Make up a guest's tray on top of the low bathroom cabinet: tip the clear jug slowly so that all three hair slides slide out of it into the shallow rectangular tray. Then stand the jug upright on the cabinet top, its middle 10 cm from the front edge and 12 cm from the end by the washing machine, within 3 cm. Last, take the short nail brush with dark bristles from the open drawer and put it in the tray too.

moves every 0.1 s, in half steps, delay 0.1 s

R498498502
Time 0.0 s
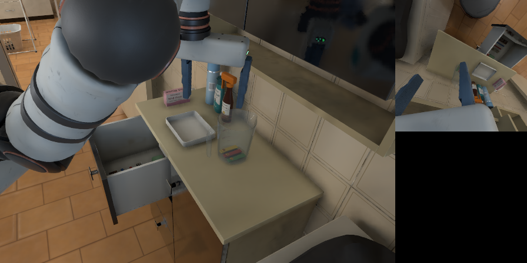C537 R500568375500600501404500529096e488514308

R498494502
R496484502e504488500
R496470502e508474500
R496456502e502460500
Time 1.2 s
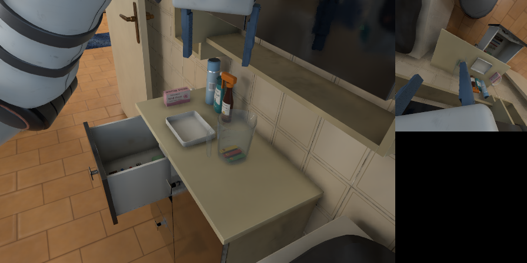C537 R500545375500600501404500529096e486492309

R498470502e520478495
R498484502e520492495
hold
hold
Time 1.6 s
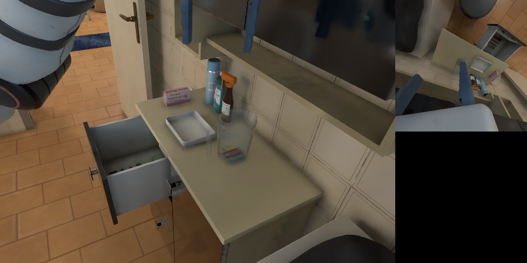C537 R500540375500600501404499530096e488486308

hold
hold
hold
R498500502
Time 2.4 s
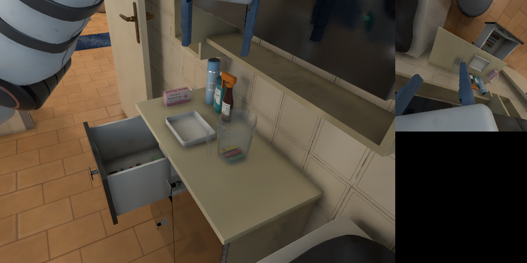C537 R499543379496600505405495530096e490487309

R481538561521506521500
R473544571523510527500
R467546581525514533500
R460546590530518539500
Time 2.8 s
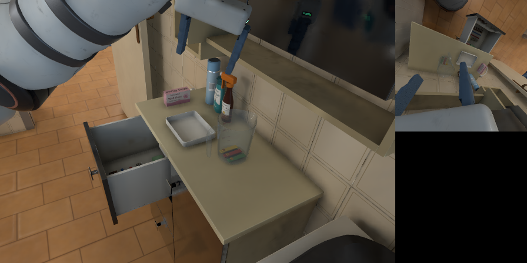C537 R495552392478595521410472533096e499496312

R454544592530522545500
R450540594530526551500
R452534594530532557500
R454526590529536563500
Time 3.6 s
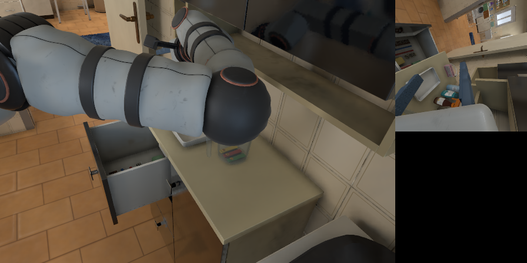C537 R479567431444528578498405532096e511545320

R522520541517554579500
R537528524515556579500
R548536506515558577500
R560548490513558574500
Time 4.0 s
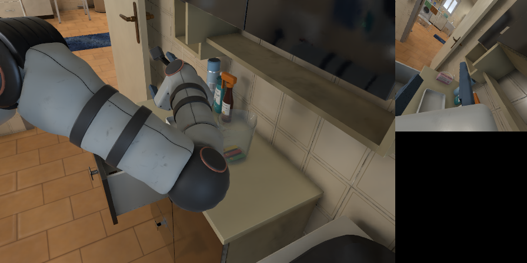C537 R487573436477490597562422507096e499570315

R563556471511556570500
R560562455511556566500
R556566446510556558500
R549568438510552552500
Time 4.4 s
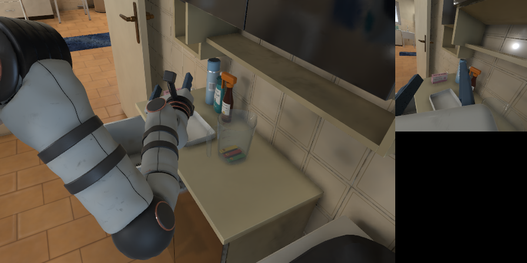C537 R501587427526482595587461468096e481584308

R539566432510548546500
R531560431508546538500
R523552435505540532500
R516544443505532526500
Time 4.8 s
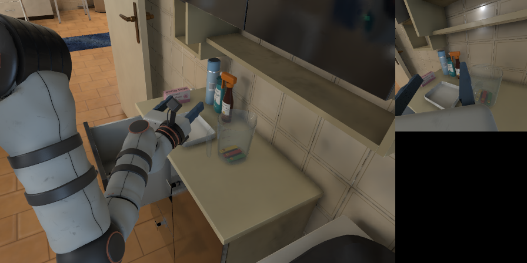C537 R508600412561489579578490439096e465589303

R510536456505526518500
R505524468502520512500
R501512482500510506500
R500506494500504502500
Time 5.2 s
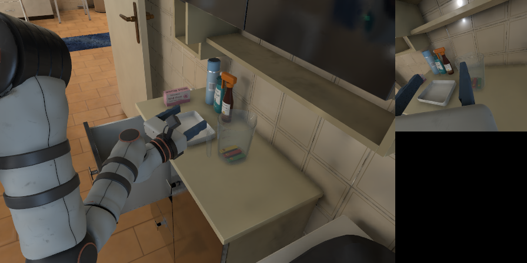C537 R509606404572494569569499428096e458590302

hold
hold
hold
hold
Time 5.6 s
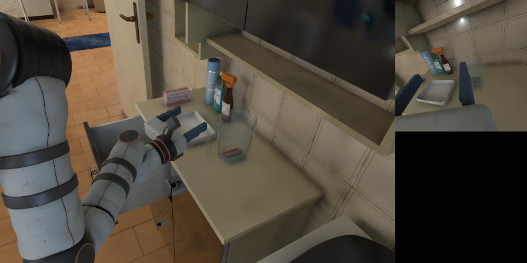C537 R510606404572494569569499427096e458590302

R496498502
hold
hold
R498500502
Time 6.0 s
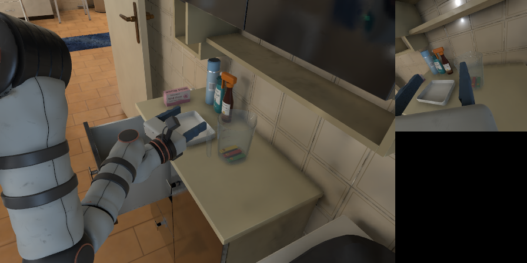C537 R509606404572494569569499427096e457590302

hold
hold
R500510500500506500500
R504524500502514498500
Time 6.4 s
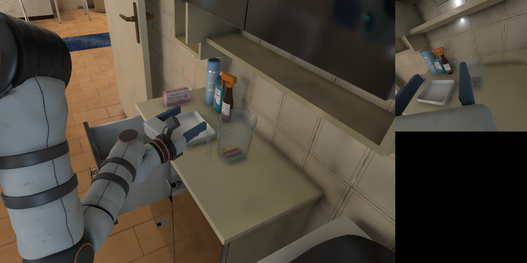C537 R509606405573494568568499427096e457590302

R508540500502522496500
R508552500502528496488
R510552506504528498500
R515542515504524498460
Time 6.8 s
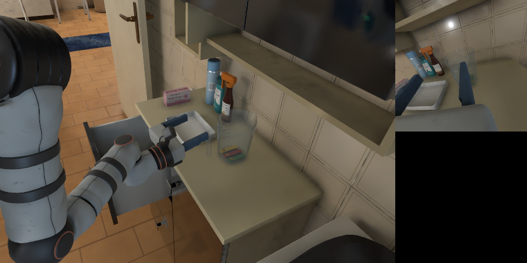C537 R512615404584491554554499416095e445595312

R521524529502516498467
R526508537500508500478
R527500535
R525496529500500502496
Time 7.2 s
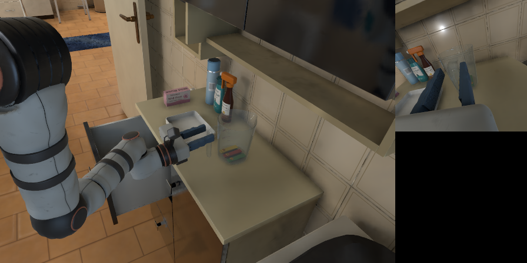C537 R517620411589489545545499411041e445598326

R519496519
R512496511
R504498506
hold
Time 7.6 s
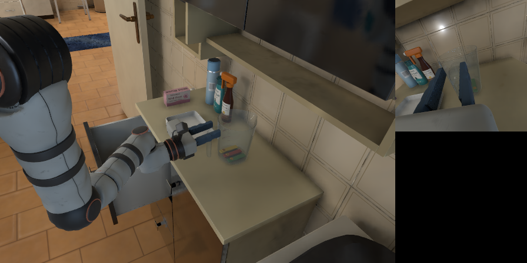C537 R521619415589490545545500411037e450598331

hold
R498500500500500500481
hold
hold
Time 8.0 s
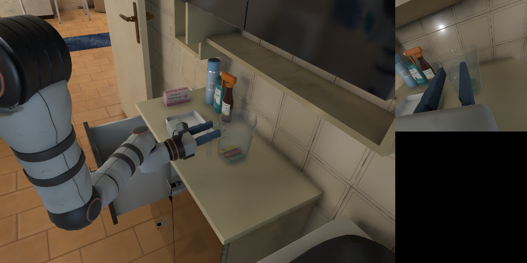C537 R521619415589490545545500411022e450598331

hold
hold
R498498500500500498493
R498498500500500498504
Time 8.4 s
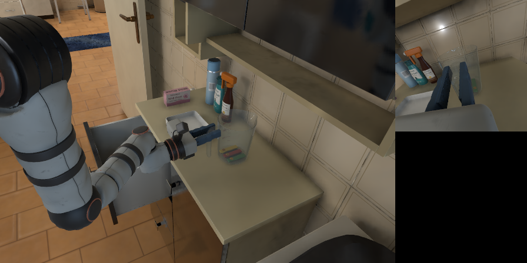C537 R521619415589490545545500411022e450598331

R498498500500500500500
hold
hold
hold
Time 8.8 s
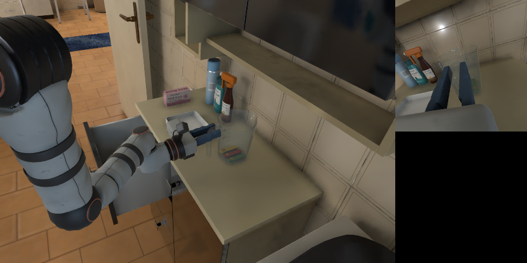C537 R521619415589490545545500411022e450598330

R496492502
R494484502500500498500
R494472500498498496500
R494462500494496494500
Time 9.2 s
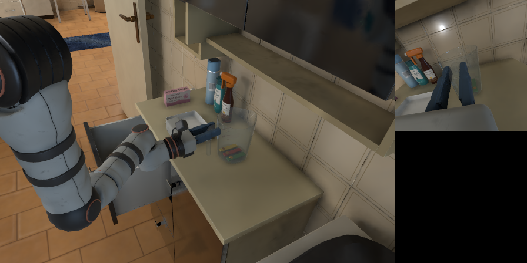C537 R520616415588490546546499411022e450598329

R496456502488492493500
R496456504484488491500
R494462504480488489500
R494470508479486487500
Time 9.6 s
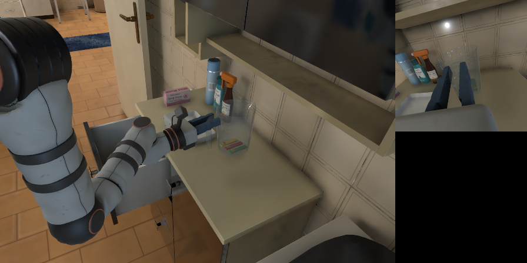C537 R520609416585492552551487415022e454597324

R492480510479484487500
R491486512479484487500
R491490512481484487500
R491494514481482487500
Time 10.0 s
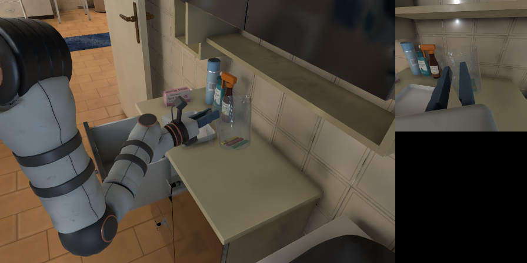C537 R518605418576494565560467427022e463595317

R491496514481482487500
R489496516483482487500
R489496518483482485500
R489498518483484485500
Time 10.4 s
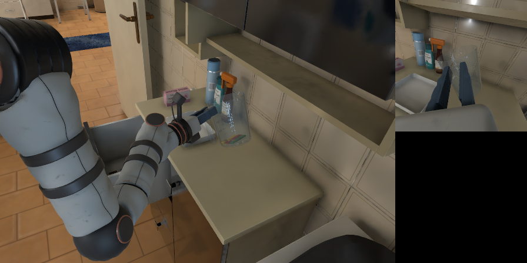C537 R516604422566497575565451442022e470592314

R487500519483484485500
R485500521483482485500
R485502521485482483500
R487504521485484481500
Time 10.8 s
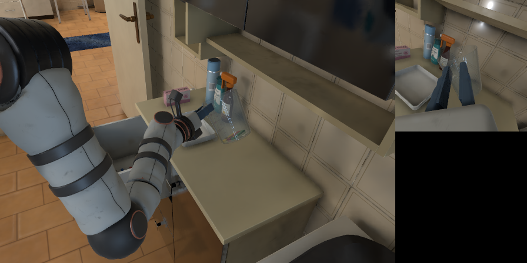C537 R514605426555500584565437458022e475590314

R485504519485486481500
R483506519485486483500
R483508519485486483500
R485506517487488483500
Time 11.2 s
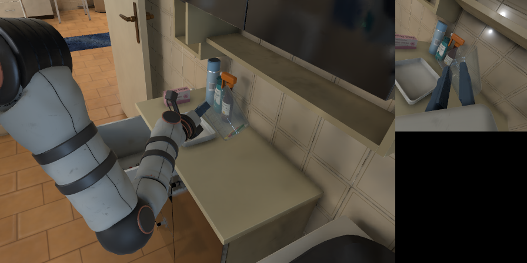C537 R511607430547503588560426471022e477589315

R489506512491492486500
R492502508494494490500
R494500502
R496498500
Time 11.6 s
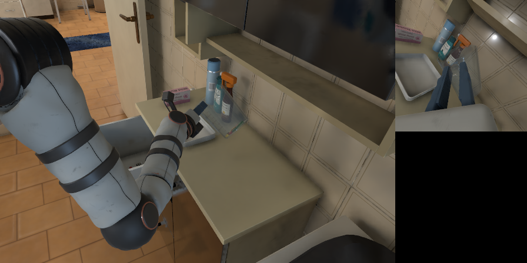C537 R509608433542506591555419480022e478589317

hold
R498498500502500498500
hold
R498498500
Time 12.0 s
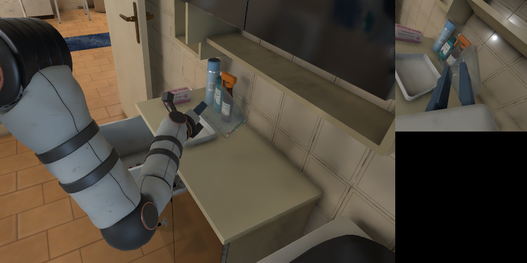C537 R509608432542505591554419480022e478589317

hold
R496500502498500496500
R492504502496500490500
R488508504491500486500
R486510505489500482500
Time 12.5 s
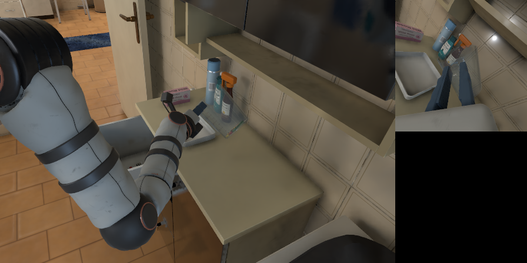C537 R508609433542506591551416482022e477590317

R486512507487500481500
R486516507487500481500
R488516506489500480500
R488514506489500482500
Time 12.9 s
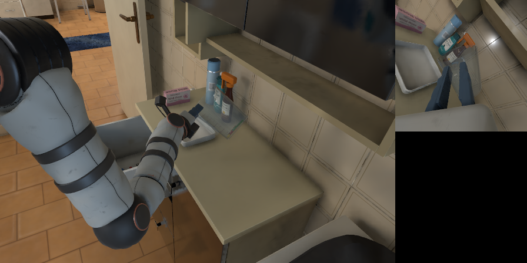C537 R506612434543509590540409490022e474591319

R488514506489500482500
R488516506489500482500
R486516507489500484500
R488516506489500486500
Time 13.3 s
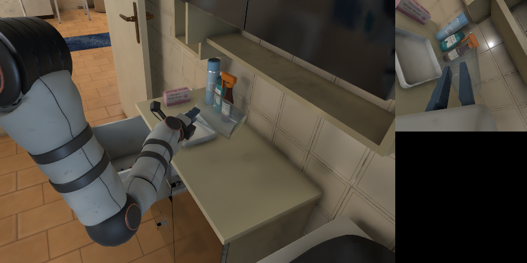C537 R504616436545511589526403499022e469594322

R490516506491500486500
R490514506491500486500
R488514504491500486500
R488512504491500486500
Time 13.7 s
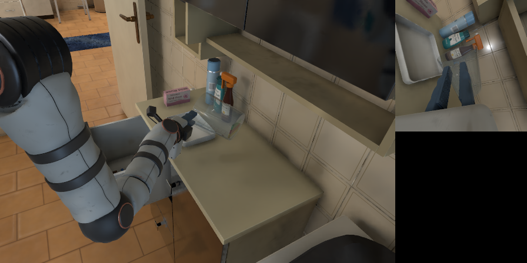C537 R502620437546513588516401506022e465595324

R488506506491500486500
R490502506491500486500
R490500504493500486500
R490500504493500486500
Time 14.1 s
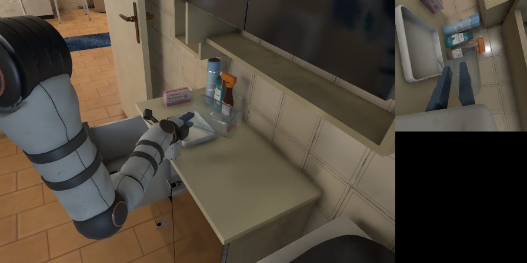C537 R500622438547514587506401513022e463596326

R488500506492500488500
R488500506492500488500
R490500506493500486500
R490500506493500486500
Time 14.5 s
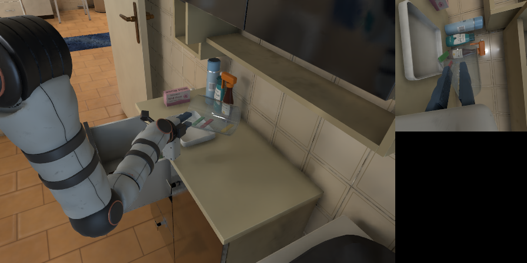C537 R498622440548516586497402519022e460597327

R490500504493500486500
R488500504491502486500
R488500506491502486500
R488500506494500488500
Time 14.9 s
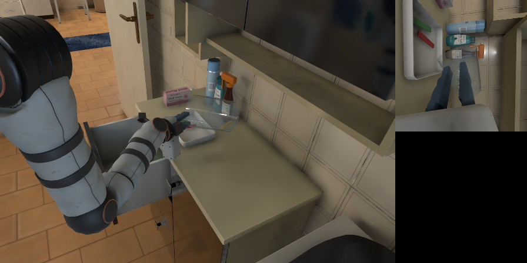C537 R496623441550516585489404524022e458597329

R490500504494500488500
R490498504491500486500
R488498506491500486500
R490500506493500486500
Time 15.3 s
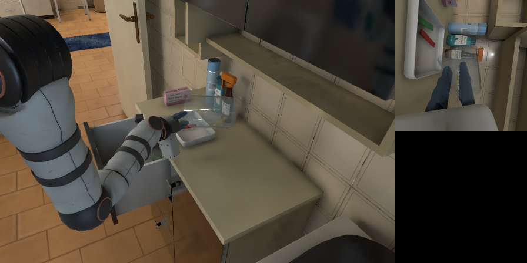C537 R494623442552517584479407531022e454598331

R490500506493500486500
R490500504492500488500
R492500502494500492500
R494500502498500494500
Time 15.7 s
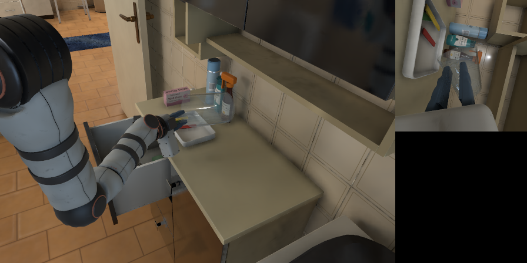C537 R492623443553517583472411536022e452598332

hold
R498498500500500498500
hold
hold
hold
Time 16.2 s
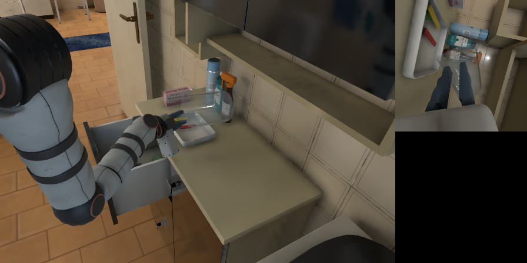C537 R492624444553517583470412538022e451598333

hold
R498496498
hold
R498498498
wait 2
R500496498502500502500
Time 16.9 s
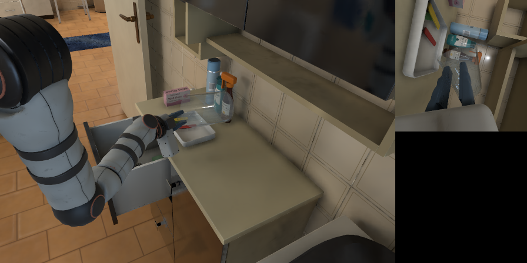C537 R492624444553517583470412538022e451598332

R504492496506500506500
R508486490511500514500
R511484486515500519500
R517482483519500523500
